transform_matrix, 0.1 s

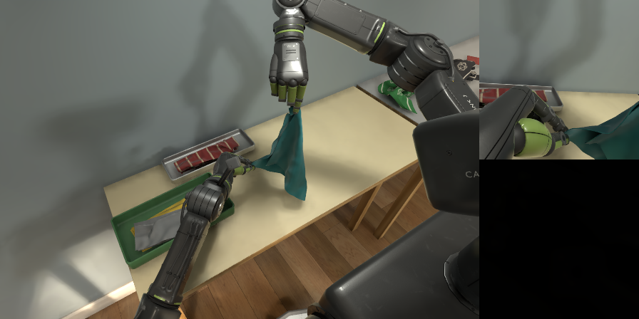R 446 -101 1121, -10 -1 -99, -82 56 7, 0, tips 13 39 125, 17 51 125, 7 45 63, -10 43 56, -22 41 51. L 493 -13 926, 1 -84 -54, -100 3 -6, 0, tips 14 -43 125, 18 -52 126, 7 -45 63, -10 -43 56, -22 -42 51. Base. Camera 53 259 1515, 59 -32 -74, -50 -87 -2
right matrix: -0.559 -0.823 -0.100 0.446 -0.826 0.563 -0.015 -0.101 0.069 0.075 -0.995 1.121; gripper: 0.000; thumb: 0.013 0.039 0.125; index: 0.017 0.051 0.125; middle: 0.007 0.045 0.063; ring: -0.010 0.043 0.056; little: -0.022 0.041 0.051
left matrix: -0.069 -0.998 0.012 0.493 -0.541 0.027 -0.840 -0.013 0.838 -0.065 -0.542 0.926; gripper: 0.000; thumb: 0.014 -0.043 0.125; index: 0.018 -0.052 0.126; middle: 0.007 -0.045 0.063; ring: -0.010 -0.043 0.056; little: -0.022 -0.042 0.051
base: 0.000 0.000 0.000

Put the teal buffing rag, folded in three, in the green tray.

right matrix: -0.559 -0.823 -0.100 0.446 -0.826 0.563 -0.015 -0.101 0.069 0.074 -0.995 1.121; thumb: 0.016 0.052 0.121; index: 0.019 0.038 0.121; middle: 0.007 0.044 0.063; little: -0.021 0.041 0.052
left matrix: -0.070 -0.997 0.013 0.494 -0.550 0.028 -0.835 -0.009 0.832 -0.066 -0.551 0.928; thumb: 0.016 -0.056 0.121; index: 0.019 -0.038 0.120; middle: 0.007 -0.044 0.063; ring: -0.010 -0.042 0.056; little: -0.021 -0.041 0.051
